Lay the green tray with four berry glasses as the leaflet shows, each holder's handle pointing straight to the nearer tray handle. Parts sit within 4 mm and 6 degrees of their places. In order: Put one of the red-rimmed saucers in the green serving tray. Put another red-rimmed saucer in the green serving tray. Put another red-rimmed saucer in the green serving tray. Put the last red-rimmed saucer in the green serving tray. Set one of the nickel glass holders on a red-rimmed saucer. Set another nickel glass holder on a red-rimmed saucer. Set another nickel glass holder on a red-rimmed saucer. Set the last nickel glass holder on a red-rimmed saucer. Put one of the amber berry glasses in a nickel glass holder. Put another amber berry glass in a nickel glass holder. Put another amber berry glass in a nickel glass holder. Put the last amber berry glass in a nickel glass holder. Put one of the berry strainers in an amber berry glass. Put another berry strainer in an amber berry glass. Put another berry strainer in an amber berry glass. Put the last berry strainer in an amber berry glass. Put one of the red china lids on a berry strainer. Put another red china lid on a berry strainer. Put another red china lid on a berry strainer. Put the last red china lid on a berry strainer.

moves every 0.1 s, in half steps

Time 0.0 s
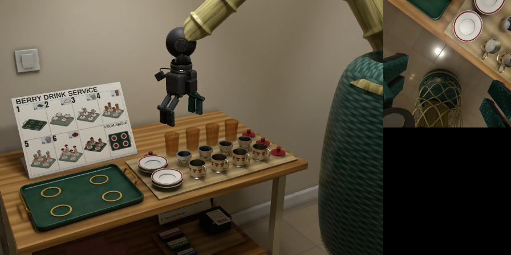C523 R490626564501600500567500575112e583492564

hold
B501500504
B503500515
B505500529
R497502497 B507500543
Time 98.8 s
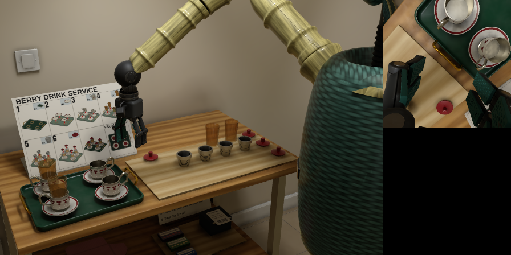C523 R445659601499600500415500553075e539529628

R579500573e578496549
R577498574501500498503e580498546
R577498574e583502545
R577498574e587504544
R577500574
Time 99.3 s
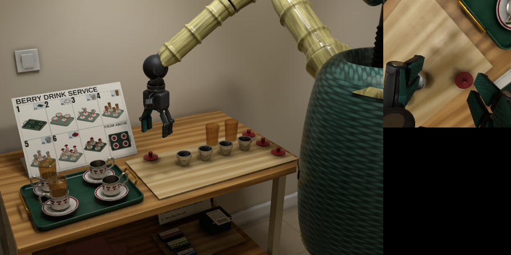C523 R469659623500600500415500553078e562530641

R578500576
R580500575
R577498574e593516534
R578498576e594520532
R577500574e592518524
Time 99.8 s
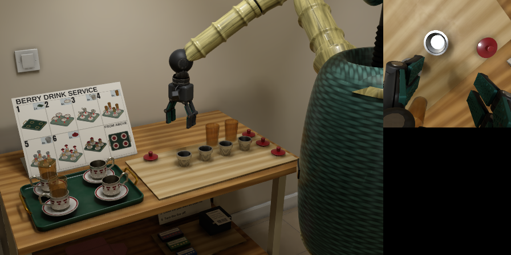C523 R490659644500600500415500553078e588534651

R578500576e590516518
R577500574e569492501
R577504574e537456475
R573512573e508436460
R570520570e489440460
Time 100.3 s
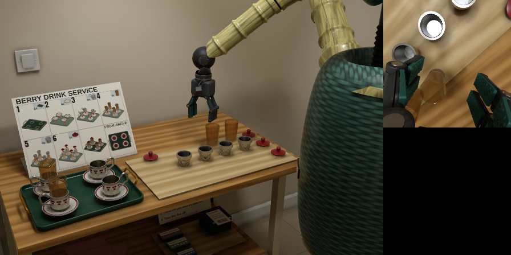C523 R511662664500600499415500553078e604529650

R559524556502500499500e477454469
R542526538e469472480
R523522523e474486489
hold
R501500502
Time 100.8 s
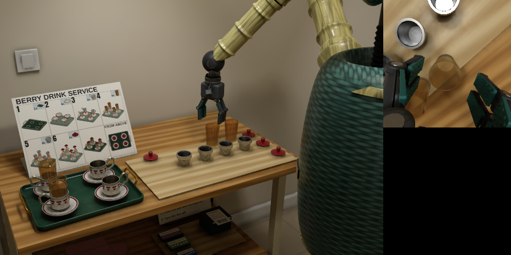C523 R519667672500600500415500553078e599523645

hold
hold
hold
R502518501e476498496
R506536507e455496494
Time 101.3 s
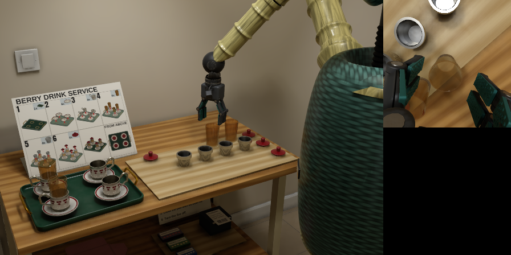C523 R519670672500600500415500553078e597523645

R505542505e446498494
R502538499e450500493
R501526498
R502512499
R502504499
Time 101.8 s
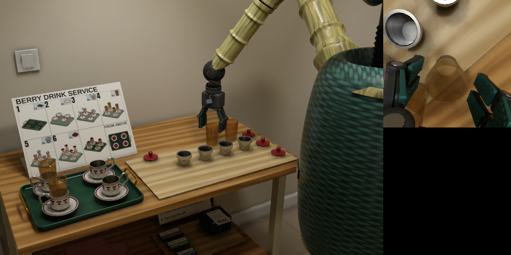C523 R520677673500600500415500553078e587523644

hold
hold
R499498498500500500472
hold
hold
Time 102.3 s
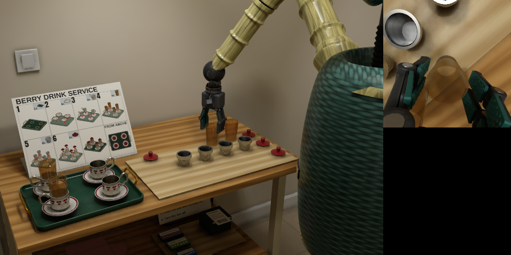C523 R520677673500600500415500553056e587524644

hold
hold
hold
R499500498502500499493
R499500498502500499504
hold
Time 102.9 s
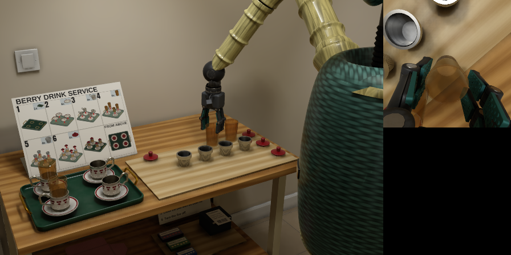C523 R520677672500600500415500553056e586523644

hold
hold
hold
R499486498
R495470495
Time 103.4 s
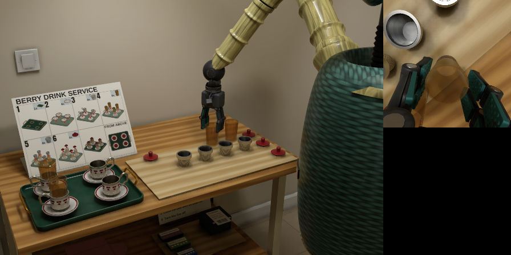C523 R519676673500600500415500553056e587523643

R481452485
R463438473
R443440460
R428452450
R420466446
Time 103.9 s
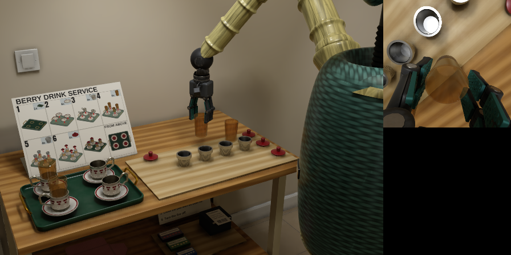C523 R508663664500600501415500553056e582515636

R418474444
R415480443
R415484441
R414486439
R415488441
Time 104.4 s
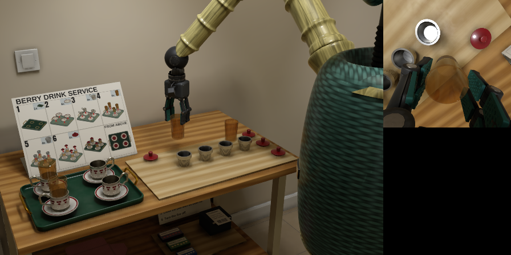C523 R482657647501600501415500553056e565512628

R415488441
R415488441e444508478
R415486441e445510476
R415486443499500502500e442508471
R415486441e441508467
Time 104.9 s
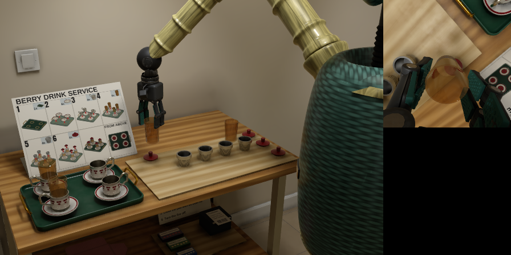C523 R459654631501600500415500553056e548514620

R415488441
R415488441
R415488443
R415486441
R415488441
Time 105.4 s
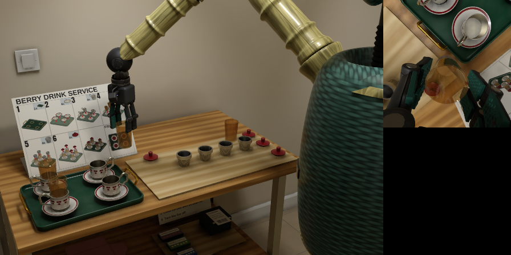C523 R435651614500600500415500553056e531518609

R415490441
R418496444
R428508450
R445522461
R467528478
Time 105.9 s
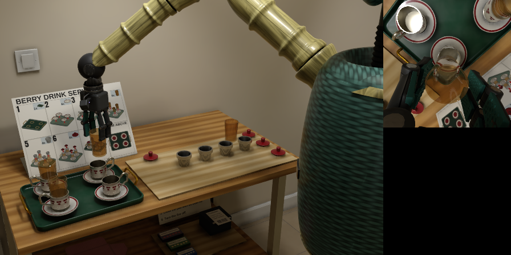C523 R416654601501600500415500553056e515525598

R487526489
R497514497
R502504499
hold
hold
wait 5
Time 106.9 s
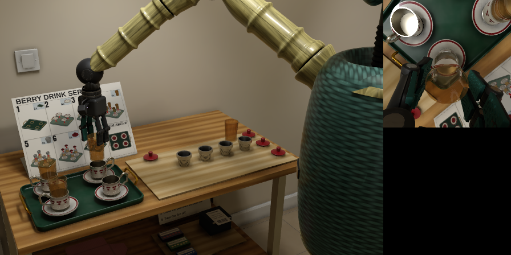C523 R415657600500600500415500553056e513528598

R502514499
R502532499
R500544500
R498542499
R501538498
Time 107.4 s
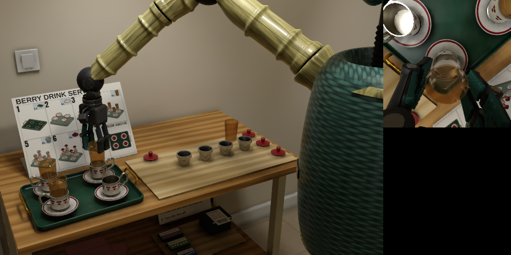C523 R415665601500600500415500553056e510532598

R501532498
R500524500
R500516500
hold
hold
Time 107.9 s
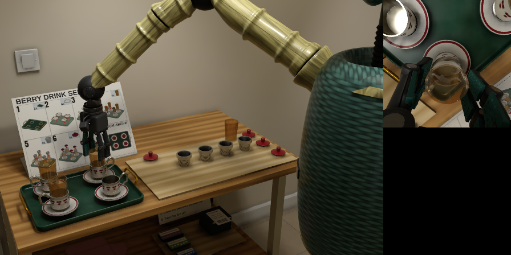C523 R416671601500600500415500553056e508535598

hold
R500500500500500500519
hold
hold
hold
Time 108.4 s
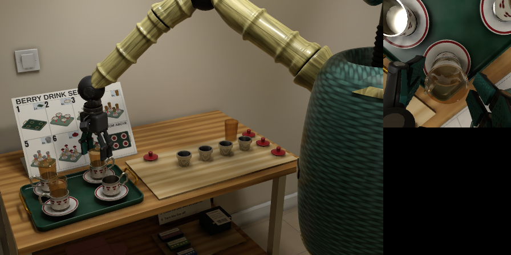C523 R416671601500600500415500553075e508536598

R501492498
R502480499
R507458504
R517438510
R537432521
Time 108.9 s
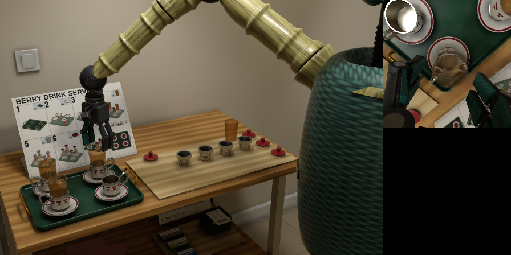C523 R418661602500600500415500553075e512530599

R560444537
R579466550
R587488558
R590500560e566476548
R589504558e565480546
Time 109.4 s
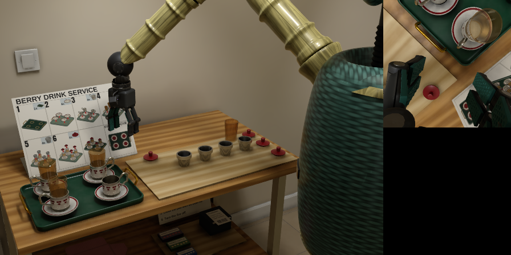C523 R440655617499600500415499553075e530519609

R592506559e564482542
R592506559e563484538
R589504558e565486538
R589504558e564486536
R589504558e566488533
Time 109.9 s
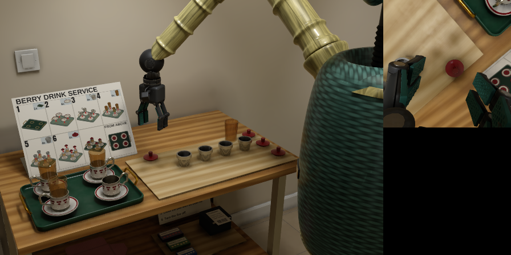C523 R465657634499600500415500553075e548514620

R592506559e568492533
R591506557501500498503e568494533
R589504558e569494530
R589504558e568496527
R589504558
